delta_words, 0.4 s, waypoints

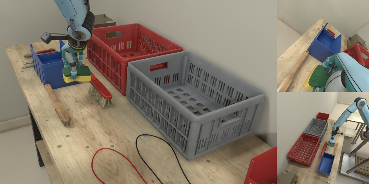R -222 458 887, 1 100 0, -47 0 88, 45, tips 16 15 125, 21 75 126, 4 75 125, -13 71 122, -28 70 109. Camera 601, 3 51 86, 100 -5 0

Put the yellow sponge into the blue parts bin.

R left 62 up 35 away 90 ccw 6 close 15t499506500i500497500m500498500r500498500l500501500
